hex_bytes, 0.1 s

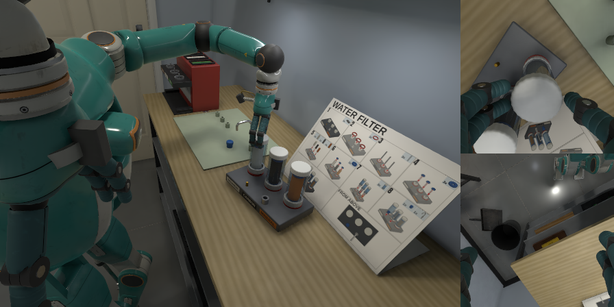R -132 221 163, 0 100 0, 4 0 100, 126, tips 0 -75 146, 12 74 147, -12 74 147. L 112 405 697, 0 100 0, 36 0 93, 58, tips 0 38 145, 12 -36 146, -12 -37 146. Base. Camera 571, 3 56 83, 100 -5 0

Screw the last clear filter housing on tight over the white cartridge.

8008008008008008000008008008008008008008008008008008008007FB80255C9D88007F380080080D80080080D800800800800
